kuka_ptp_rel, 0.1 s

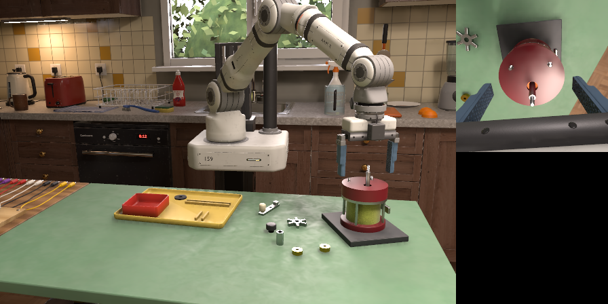R joints -40 46 72 0 62 20, 567 421 151, 0 -1 -100, -33 94 0, 110. Torso joints 535. Base. Camera 1568 271 438, -96 -17 -24, -17 99 -2

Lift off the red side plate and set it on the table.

PTP_REL {A1 -0.01, A2 0.72, A3 0.29, A4 0.00, A5 -1.01, A6 0.01}
